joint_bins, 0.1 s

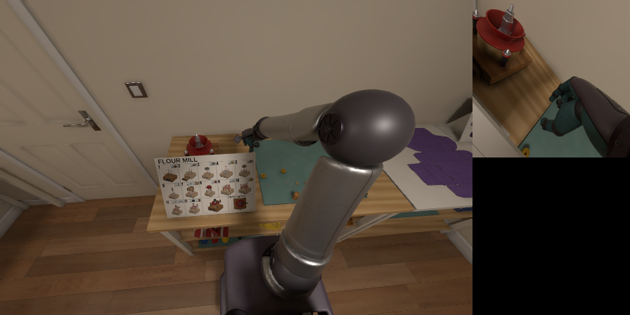R joints 16 19 20 110 7 15 -24, 555 49 201, 3 -4 -100, 95 31 1, 24, tips 15 20 124, 15 74 125, 7 44 74, -10 40 66, -22 39 59. Torso joints 727. Base. Camera 19 148 759, 65 -5 -76, -8 -100 0

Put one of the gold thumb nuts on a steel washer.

136 131 127 132 131 122 128 64 128 128 128 128 128 128 128 128 128 128 128 128 128 128 128 128 128 128 128
